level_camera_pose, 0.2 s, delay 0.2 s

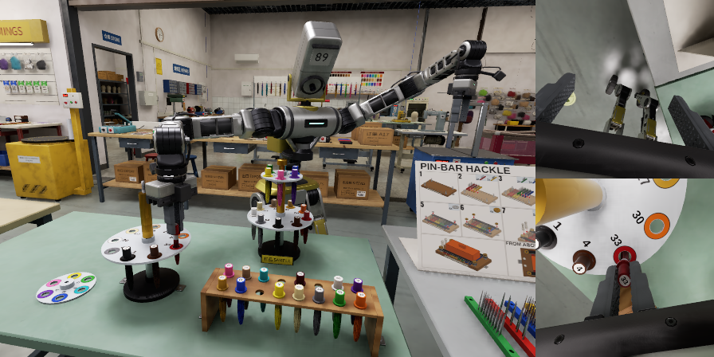R -216 296 633, 0 100 0, 52 0 85, 13. L 641 37 972, 0 100 0, -70 0 -72, 110. Base. Camera 477, 1 26 97, 100 -2 0
R446574408500600500552500585013 L660509493500600500430500428110 B500500500

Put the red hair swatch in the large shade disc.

R446583408500600500552500585012
